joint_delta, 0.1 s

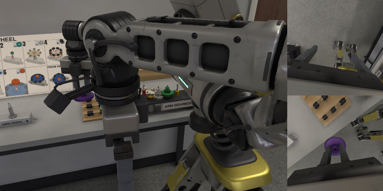R joints 107 51 -89 111 -75 99 -9, 397 -203 174, 0 0 -100, -94 34 0, 25. L joints -11 129 37 119 133 -88 46, 317 251 257, 0 0 -100, 0 -100 0, 110. Torso joints 369. Base. Camera 342 567 542, -18 -87 -46, -98 20 0

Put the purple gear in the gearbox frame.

R500501500501500500500475 L502499500501500500501500 B498500498
